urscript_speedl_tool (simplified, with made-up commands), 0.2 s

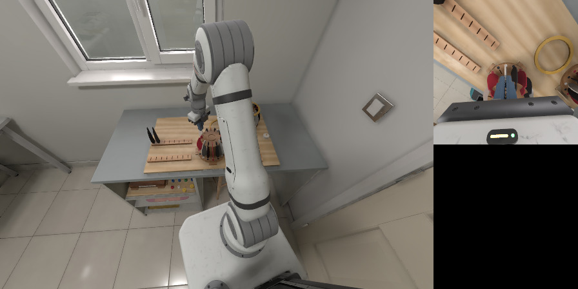R -86 596 587, -1 100 2, 64 -1 77, 2. Base. Head -20 52. Camera 760, 0 78 62, 100 0 0

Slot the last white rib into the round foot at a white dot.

speedl(in_tool([-0.005, 0.001, 0.021, 0.00, 0.00, 0.00]), a=5)
rq_move(255)
set_base([0.000, 0.000, 0.00])
set_head([0.00, 0.00])
